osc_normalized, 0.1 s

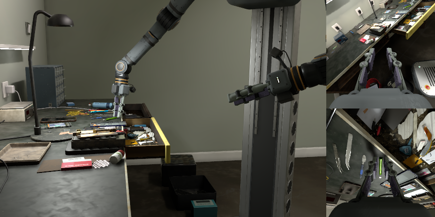R 142 -667 784, 19 -1 -98, 4 100 0, 16. L 435 85 959, 16 -91 -37, -95 -4 -31, 32. Camera 1249 440 1081, -79 -59 -17, -60 80 0

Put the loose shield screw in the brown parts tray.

[0.000, 0.000, 0.000, 0.000, 0.000, 0.000, 0.69, 0.000, 0.000, 0.000, 0.000, 0.000, 0.000, 0.39]
